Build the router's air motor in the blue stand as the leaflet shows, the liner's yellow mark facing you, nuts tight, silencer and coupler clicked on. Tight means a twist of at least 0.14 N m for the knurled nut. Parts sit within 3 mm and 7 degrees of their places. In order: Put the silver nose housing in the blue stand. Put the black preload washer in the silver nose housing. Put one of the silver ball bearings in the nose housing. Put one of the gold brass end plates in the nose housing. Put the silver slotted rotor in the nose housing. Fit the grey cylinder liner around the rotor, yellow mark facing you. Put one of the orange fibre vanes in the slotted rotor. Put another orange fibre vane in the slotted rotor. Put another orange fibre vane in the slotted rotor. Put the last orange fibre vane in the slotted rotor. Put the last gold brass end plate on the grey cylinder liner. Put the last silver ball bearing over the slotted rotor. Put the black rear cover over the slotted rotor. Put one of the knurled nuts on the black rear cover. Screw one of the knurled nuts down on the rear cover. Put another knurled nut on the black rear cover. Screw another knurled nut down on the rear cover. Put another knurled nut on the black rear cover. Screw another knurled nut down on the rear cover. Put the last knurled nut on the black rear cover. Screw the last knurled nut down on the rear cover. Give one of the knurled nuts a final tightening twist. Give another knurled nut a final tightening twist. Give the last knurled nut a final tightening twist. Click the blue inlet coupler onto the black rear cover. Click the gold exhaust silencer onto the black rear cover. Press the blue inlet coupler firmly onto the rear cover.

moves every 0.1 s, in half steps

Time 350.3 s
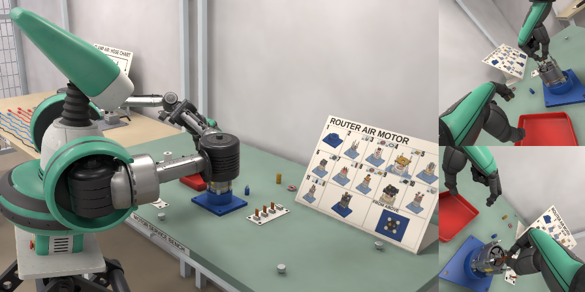C520 R501647605519597489580491560000t515540624i517554626m506544567r490542559l478541553e499606513 L493652647531594486414534537068t515495625i524412626m506412626r490460566l479461559e376610648

R498520500
R498516500
hold
R500500500
hold
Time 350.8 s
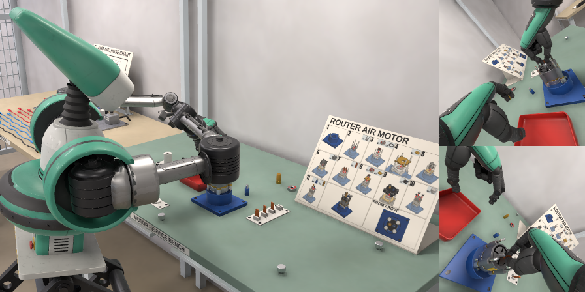C520 R501650605519597489580491560000t515540624i517554626m506544567r490542559l478541553e499607513 L493652647531594486414534537068t515495625i524412626m506412626r490460566l479461559e376610648

Rt500505499i500495499
Rt500502500i500498500
Rt500499500i500501500
hold
Rt500498499i500502499
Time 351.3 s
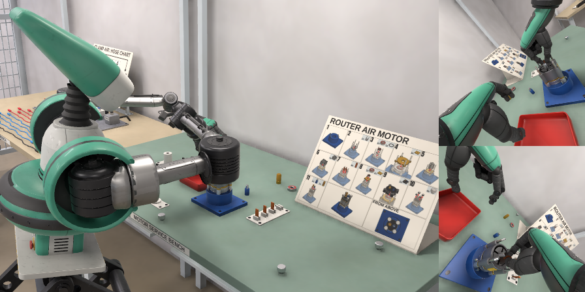C520 R501650605519597489580491560000t515538625i516555626m506544567r490542559l478541553e499607513 L493652647531594486414534537068t515495625i524412626m506412626r490460566l479461559e376610648

Rt501498500i500503500
Rt500495500i499506500m500500501r500500501l500500501
Ri499505500m500499503r500500502
Rm500500505r500501503l500500503
Ri500501500m500500505r500501503l501498504
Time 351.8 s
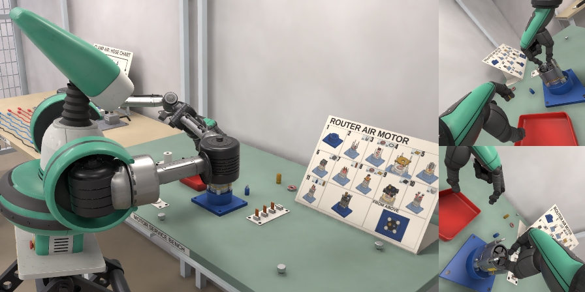C520 R501650605519597489580491560003t515534624i516560625m506543570r490542561l478541555e499607513 L493652647531594486414534537068t515495625i524412626m506412626r490460566l479461559e376610648

Rm500500504r500500502
Rm500500502r499500502l501499503
Rm500500502l500500502
Rr500499501
Rr500499501
R500498500
R500488500r500499501
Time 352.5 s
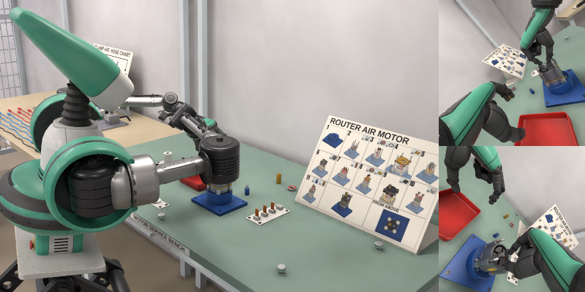C520 R501650605519597489580491560004t515533624i516561626m507543574r490542564l478539559e499607513 L493652647531594486414534537068t515495625i524412626m506412626r490460566l479461559e376610648

R498478500
R498466500r500499501
R500458500r500499501e498466498
R502460498e496454499
R502468498e499468496
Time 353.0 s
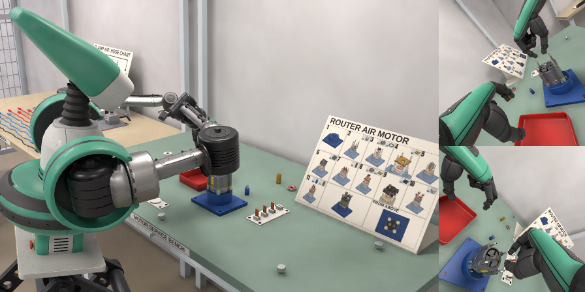C520 R501642605520597489580491560004t515533624i516561626m507543574r490540566l478539559e499600513 L493652647531594487414534537068t515495625i524412626m506412626r490460566l479461559e376610648

R500482500e498484500
R500494500
hold
hold
hold
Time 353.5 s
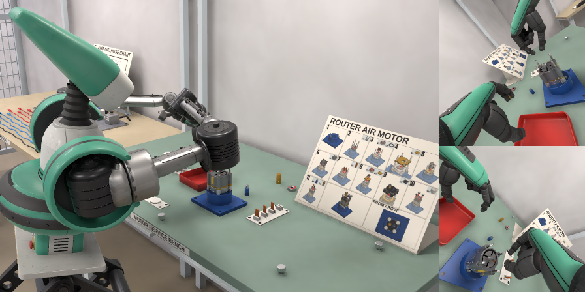C520 R501639605519597489580491560004t515533624i516561626m507543574r490540566l478539559e498598513 L493652647531594486414534537068t515495625i524412626m506412626r490460566l479461559e376610648

R513496486502500502500t500498500i500501500
R528494473503498505500
R545510456505498507500t500499500
R558532442506498511500
R566548433507498516500
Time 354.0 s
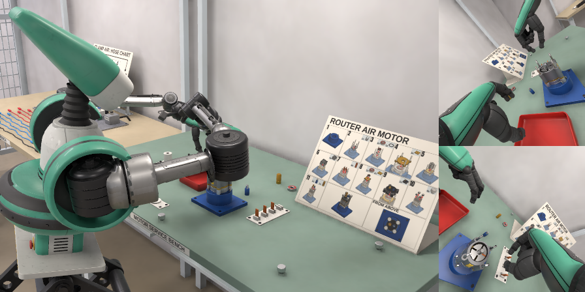C520 R510642596514599493579493561005t515532624i516561626m506543574r490540566l478539559e505602501 L493652647531594486414534537068t515495625i524412626m506412626r490460566l479461559e376610648

R570558432507496516500e530538406
R563560437507496516500e521536414
R553560445508498514500e511536425
R542554459506498509500
R528550471503500507500
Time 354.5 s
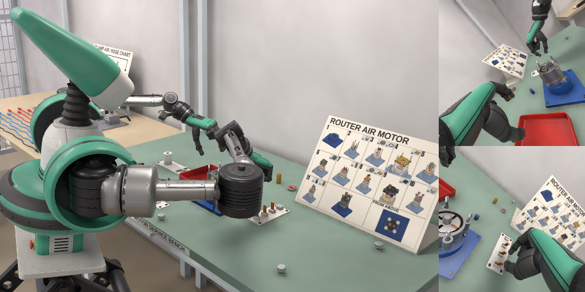C520 R526658581502600500578499563005t515532624i516561626m506543574r490540566l478539559e509612479 L493652647531594487414534537068t515495625i524412626m506412626r490460566l479461559e376610648

R515544485501500504500
R505534495
R500518500
hold
hold
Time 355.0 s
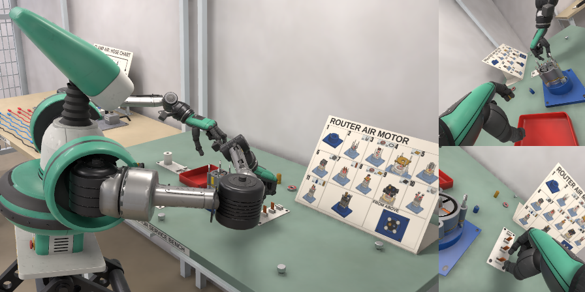C520 R528665579500600500578500563005t515532624i516561626m506543574r490540566l478539559e509616477 L493652647531594486414534537068t515495625i524412626m506412626r490460566l479461559e376610648

hold
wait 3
R500512500
R500524500
R500530500
R500528500
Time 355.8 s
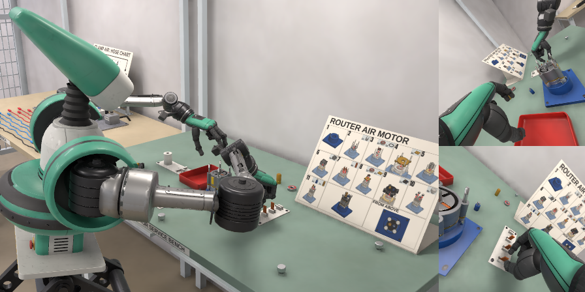C520 R528669579500600500578500563005t515532624i516561626m506543574r490540566l478539559e509618477 L493652647531594487414534537068t515495625i524412626m506412626r490460566l479461559e376610648

R500518500
hold
hold
hold
Rt500505500i500495500
hold
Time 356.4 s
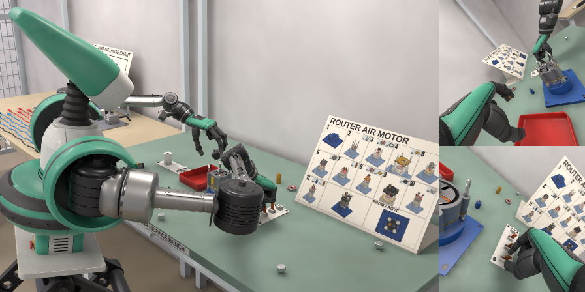C520 R528672579500600500578500562002t515534624i516559626m506543574r490540566l478539559e509619477 L493652647531594487414534537068t515495625i524412626m506412626r490460566l479461559e376610648

Rt500505500i500494500
Rt500504500i501494500
Rt500504500i501494500
Rt500504500
R500494500t500502499
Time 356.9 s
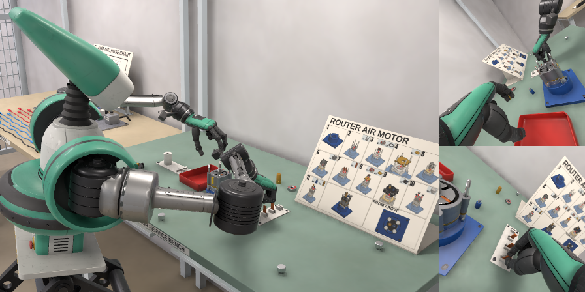C520 R528672579500600500578500562000t515538625i517553626m506543574r490540566l478539559e509619477 L493652647531594487414534537068t515495625i524412626m506412626r490460566l479461559e376610648

R500484500t501506498i501493498m500500498r500500498l501500498
R500474500m500500497r500500497
R500470500t501508498i501493498m500500497l501500497e502482498
R498476500m500500497r500500497e502482500
R498488500m500500497r500500497l500500498
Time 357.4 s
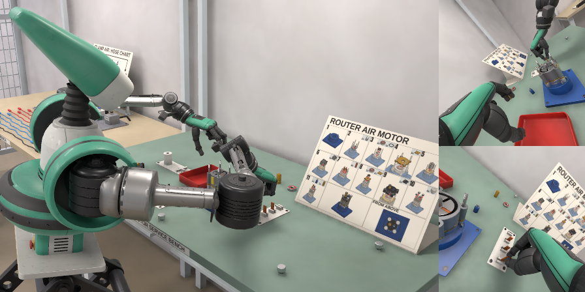C520 R528666579500600500578500562000t515538625i517552626m507543571r490540563l479539557e509616477 L493652647531594487414534537068t515495625i524412626m506412626r490460566l479461559e376610648

hold
Rm500500497r500501498l500501498
hold
R498488502
R493468505m500501499r500501499l500500499
R480450519500502498500
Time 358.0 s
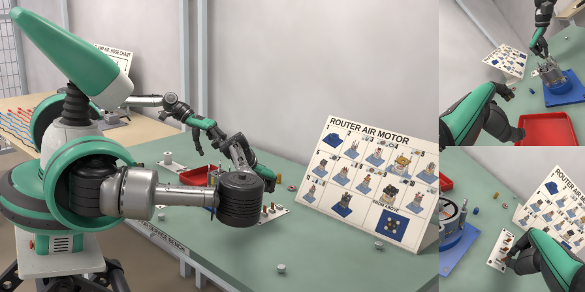C520 R527662580500600500578500562000t515538625i517552626m507544567r490541560l479541554e509614478 L493652647531594486414534537068t515495625i524412626m506412626r490460566l479461559e376610648

R463440536
R449434551503504496500
R437432563503504494500e491464568
R429430570503504494500e485460579
R427434571503506494500e476462583
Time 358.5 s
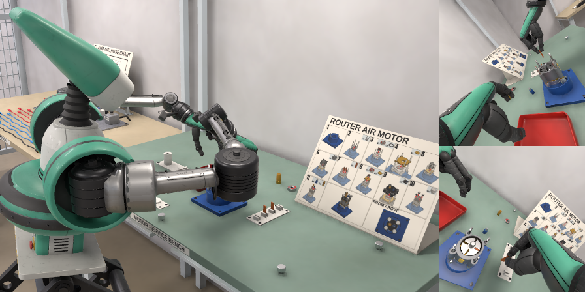C520 R513645594504600502580496560000t515538625i517552626m507544566r490541559l478540553e507606494 L493652647531594487414534537068t515495625i524412626m506412626r490460566l479461559e376611648

R427444569503506496500e470470580
R430454568503504496500e465474577
R445486553503502496500e470488559
R470522531e484506531
R489544512e496518511
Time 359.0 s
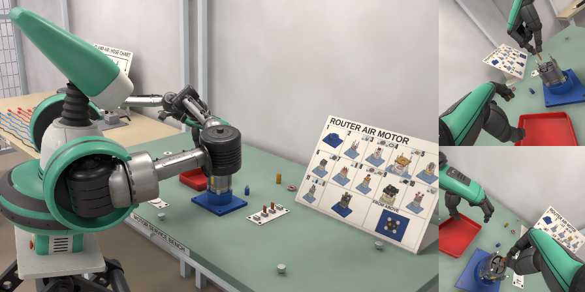C520 R497638610507600504582492557000t515538625i517552626m507544566r490541559l478540553e500601511 L492652647531594486414534537068t515495625i524412626m506412626r490460566l479461559e376610648

R497542504
R498528500
R498512500
hold
hold
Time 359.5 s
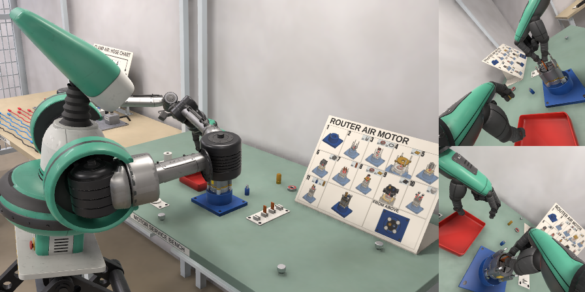C520 R496645610507600504582492557000t515538625i517552626m507544566r490541559l478540553e500604512 L493652647531594487414534537068t515495625i524412626m506412626r490460566l479461559e376610648

hold
hold
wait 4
R504502501499500506500
R506504501496502511500
hold
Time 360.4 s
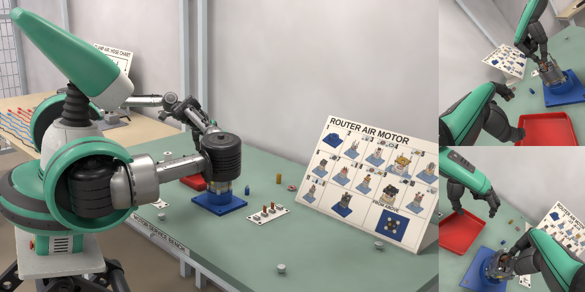C520 R497645610502600503582496557000t515538625i517552626m507544566r490541559l478540553e500605512 L493652647531594487414534537068t515495625i524412626m506412626r490460566l479461559e376610648

hold
hold
hold
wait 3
R500500500500500502500
hold
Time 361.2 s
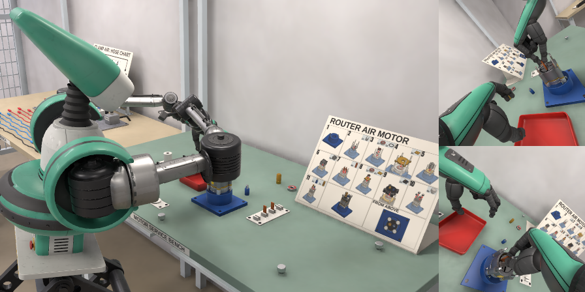C520 R497646610501600502582498557000t515538625i517552626m507544566r490541559l478540553e500605512 L493652647531594486414534537068t515495625i524412626m506412626r490460566l479461559e376610648

Rt502508497i501494498
hold
hold
R500500500500498498500
R498502500
R498504498
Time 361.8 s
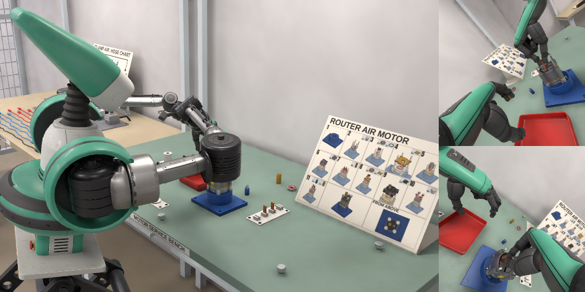C520 R497646611502600503582497557000t515538624i517551626m507544566r490541559l478540553e500605512 L493652647531594486414534537068t515495625i524412626m506412626r490460566l479461559e376610648

R500504498
R500504500
R500504500
hold
hold
R500494500
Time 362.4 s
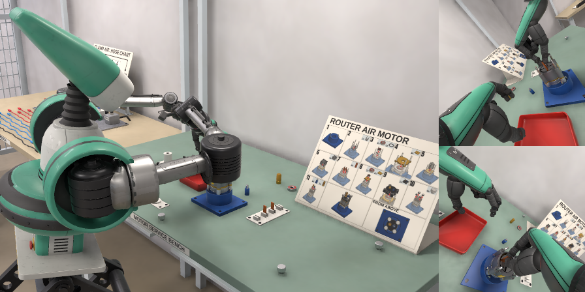C520 R497646610502600503582497557000t516538624i517551626m507544566r490541559l478540553e500606512 L493652647531594487414534537068t515495625i524412626m506412626r490460566l479461559e376610648

R500488500
R500488500
hold
hold
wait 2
R500502500
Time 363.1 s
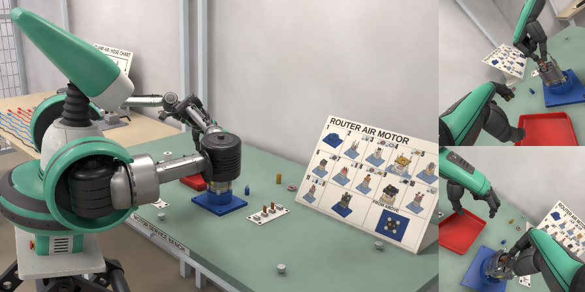C520 R497645610501600503582497557000t516538624i517551626m507544566r490541559l478540553e500605512 L493652647531594486414534537068t515495625i524412626m506412626r490460566l479461559e376610648

R500504500500500498500
hold
hold
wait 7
R498502498502500498500
R498504498
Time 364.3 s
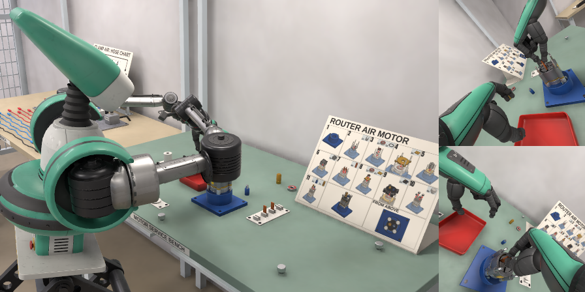C520 R497646610503600503582496557000t516538624i517551626m507544566r490541559l478540553e500605512 L493652647531594486414534537068t515495625i524412626m506412626r490460566l479461559e376610648

R500504500
R500504500
R500504500
R500504500
hold
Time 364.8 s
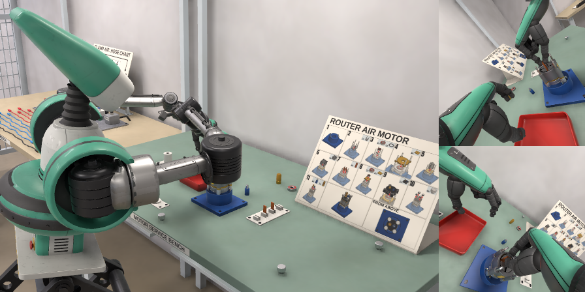C520 R497647610503600504582495557000t516538624i517551626m507544566r490541559l478540553e500606512 L493652647531594486414534537068t515495625i524412626m506412626r490460566l479461559e376610648

hold
hold
R500506498
R501512496
hold
R500502500
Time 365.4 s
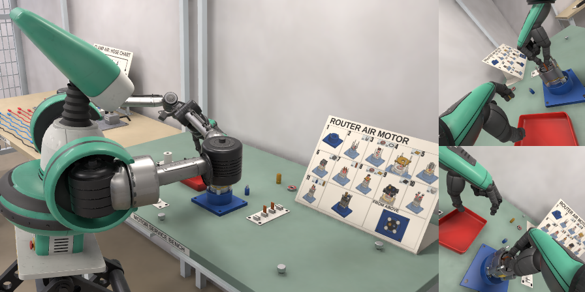C520 R497649610503600504582495557000t516538624i517551626m507544566r490541559l478540553e500607511 L493652647531594486414534537068t515495625i524412626m506412626r490460566l479461559e376611648

hold
hold
Rt501507498i500497499
Rt500502500i500499500
Rt500499500i500501500
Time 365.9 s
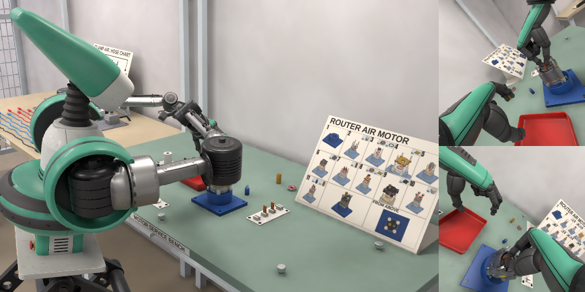C520 R497649610503600504582495557000t515537625i517552626m507544566r490541559l478540553e500607511 L493652647531594486414534537068t515495625i524412626m506412626r490460566l479461559e376610648

Rt500499500
Rt500498499i500502500
Rt500498500i499504501
Rt501496500i499510501m500500501r500500501l500500501
Rt500495500i498517501m500499504r500500502l500500502
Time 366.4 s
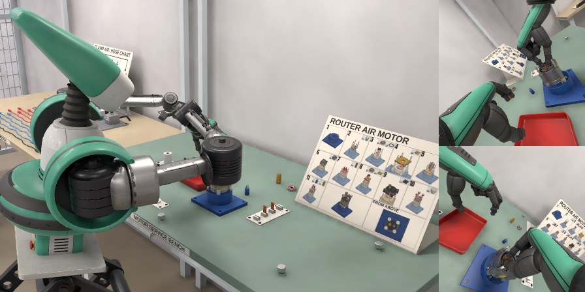C520 R497649610503600504582495557000t515533625i517553626m507545567r490541559l478540554e500607511 L493652647531594486414534537068t515495625i524412626m506412626r490460566l479461559e376610648

Rt500497499i498512500m500499505r500500503
Ri500503498m500500505r500500503l500500502
Rt500499500i500498499m500500502r500500503
Rm500500502l500500502
Rr500500502
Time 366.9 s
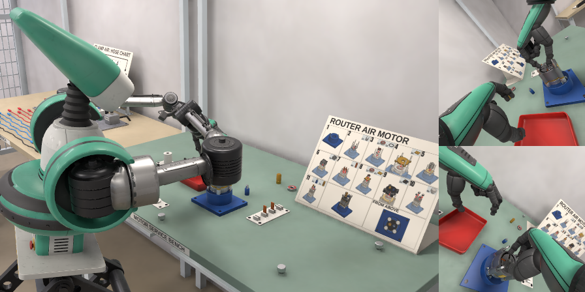C520 R497649610503600504582495557007t515531624i516561626m507544573r490541564l478540557e500607511 L493652647531594486414534537068t515495625i524412626m506412626r490460566l479461559e376610648

Rm500500502l500500502
Rr500499501
Rr500499501
Rl501499501
Rl501499501
hold
R500498500
R500482500t501500501
R500466500
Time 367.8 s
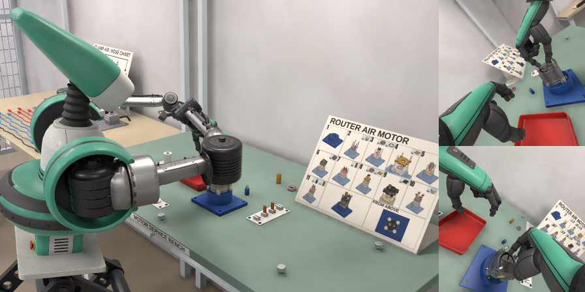C520 R497646610503600504582495557007t515530625i516561626m507544574r490540566l479539559e500607511 L493652647531594486414534537068t515495625i524412626m506412626r490460566l479461559e376611648

R500456500t500501500e498474500
R500456498t500503500
R500472498
R500490500t500502500
hold
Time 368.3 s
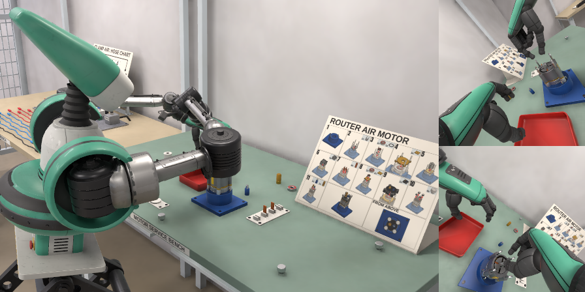C520 R497639610503600504582495557004t515533625i516561626m507544574r490540566l479539559e500602512 L493652647531594486414534537068t515495625i524412626m506412626r490460566l479461559e376610648

hold
hold
R514494492t500499500i500501500
R534492484498500500500
R554504476494500497500
R569520469491498496500
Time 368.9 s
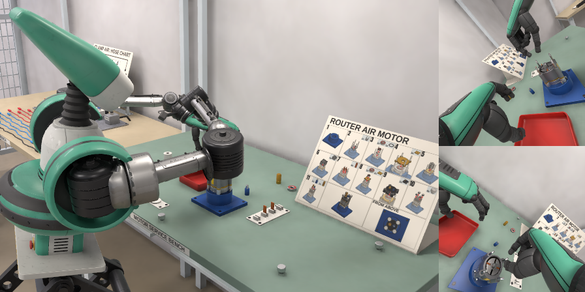C520 R504639607504600502582496557005t515532625i516561626m507544574r490540566l479539559e502602508 L493652647531594486414534537068t515495625i524412626m506412626r490460566l479461559e376610648

R581534463489496496500
R587540460487496493500
R589548460485496493500e512510470
R585550461487496493500
R576550466489496494500
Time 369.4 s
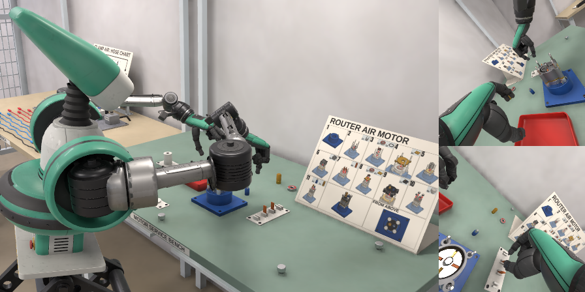C520 R528650596509599490579499561005t515532625i516561626m507544574r490540566l479539559e505606500 L493652647531594487414534537068t515495625i524412626m506412626r490460566l479461559e376610648

R565550472491496494500
R549548477493498497500
R534542482494498497500
R518538491
R505530497
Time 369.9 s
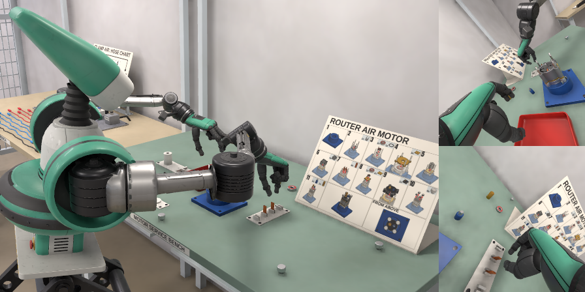C520 R540663591513598484578500563005t515532625i516562626m507544574r490540566l479539559e506611497 L493652647531594487414534537068t515495625i524412626m506412626r490460566l479461559e376610648

R500516500
R500504500
hold
hold
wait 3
R500512500
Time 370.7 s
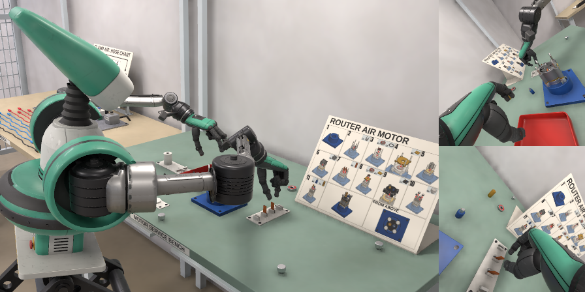C520 R540665591513598484578500563005t515532625i516562626m507544574r490540566l479539559e506613497 L493652647531594487414534537068t515495625i524412626m506412626r490460566l479461559e376610648

R500524502e499504504
R500530502
R500528500
R498518500
hold
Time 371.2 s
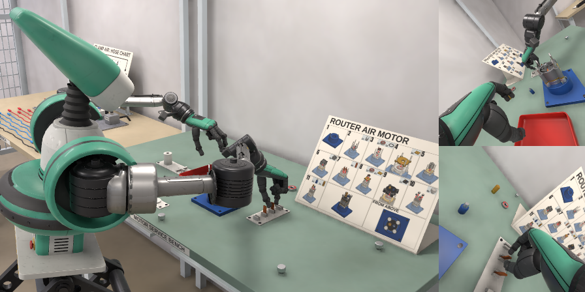C520 R540672591513598484578500563005t515532625i516562626m507544574r490540566l479539559e506615498 L493652647531594487414534537068t515495625i524412626m506412626r490460566l479461559e376610648

hold
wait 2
Rt500507500i501494500
hold
Ri501494500
Rt499506499i500494499
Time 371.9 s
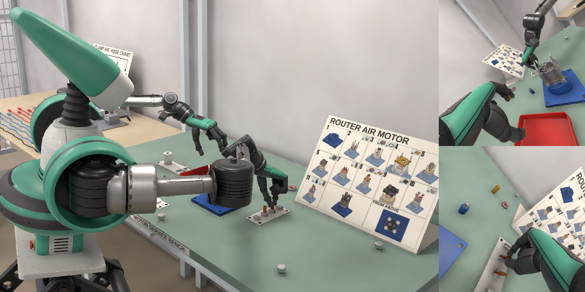C520 R540672591513598484578500563000t515539625i517556626m507544574r490540566l479539559e506615498 L493652647531594487414534537068t515495625i524412626m506412626r490460566l479461559e376610648

R500494500t500503499i500497499
R500484500t500507498i501493498m500500498r500500499l500500499
R500474500t501507498m500500497r500500497l500500497
R500470500m500500497
R498474500m500500497r500500497
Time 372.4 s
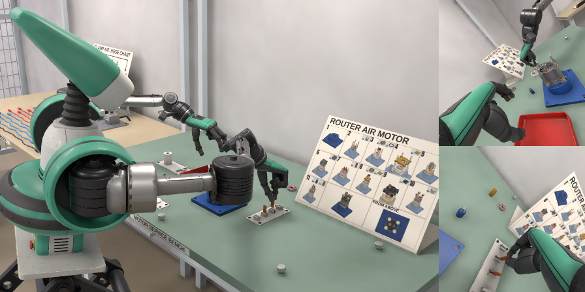C520 R540666591513598484578500563000t515540625i516554626m507544571r490540563l478539557e506613498 L493652647531594486414534537068t515495625i524412626m506412626r490460566l479461559e376610648

Rm500500497r500500497l501501498
Rm500500497l501501498
R502500498
Rm500500497r500501498l500500498
R500490500
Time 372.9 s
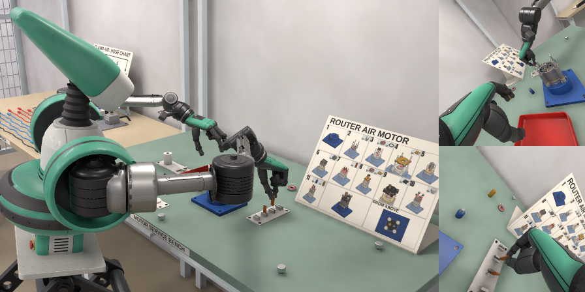C520 R540665591513598484578500563000t515540625i517554626m507544567r490541560l479540554e506612498 L493652647531594486414534537068t515495625i524412626m506412626r490460566l479461559e376610648

R498470500
R498450500
R498434498e500466498
R498426500e500460500
R498428500
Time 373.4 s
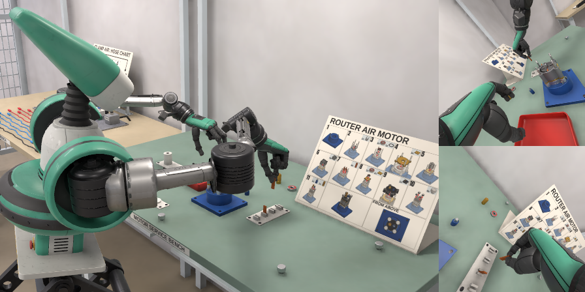C520 R540650591513598484578500563000t515540625i517554626m507544566r490541559l479540553e506606497 L493652647531594486414534537068t515495625i524412626m506412626r490460566l479461559e376610648

R498440500
R500448500
R500466500
hold
R500496500
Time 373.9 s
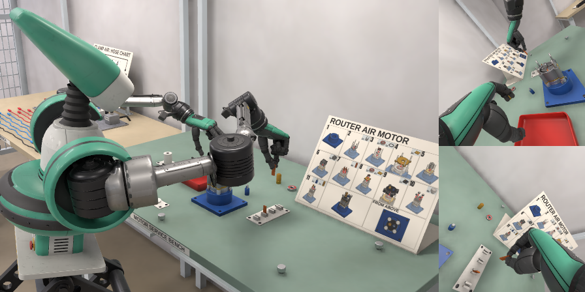C520 R540640591513598484578500563000t515540625i517554626m507544566r490541559l479540553e506601498 L493652647531594487414534537068t515495625i524412626m506412626r490460566l479461559e376611648

hold
hold
B499500504
B496499517
B492498534
R494498499 B489497549
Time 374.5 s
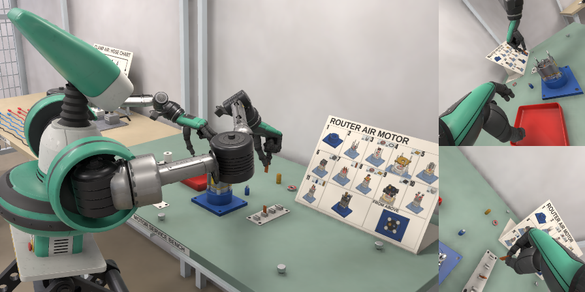C520 R533641599514598485573500568000t515540625i517554626m507544566r490541559l479540553e506601502 L482653652532594489411534531068t515495625i524412626m506412626r490460566l479461559e368611645

B487496559
L496498499 B486496563
B486496561
B488496554
B491497541
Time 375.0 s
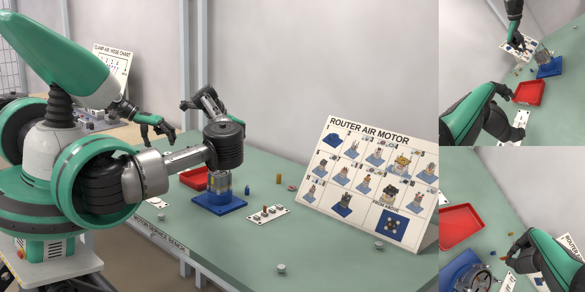C520 R506640620517598488557500583000t515540625i517554626m507544566r490541559l479540553e502601520 L445652661534594496407534511068t515495625i524412626m506412626r490460566l479461559e336611629

B495499524
hold
hold
hold
hold
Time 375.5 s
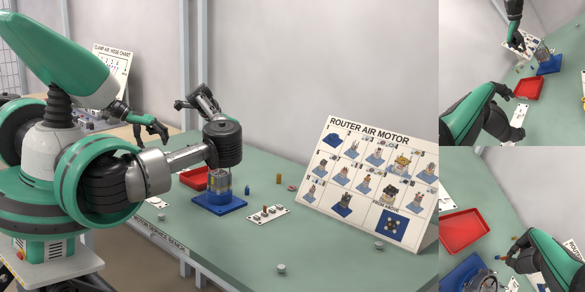C520 R504641623517598489554500584000t515540625i517554626m507544566r490541559l479540553e501601524 L441653662534594497406534508068t515495625i524412626m506412626r490460566l479461559e330611626

hold
hold
hold
hold
R499486494500484500500 L509486485500492500500
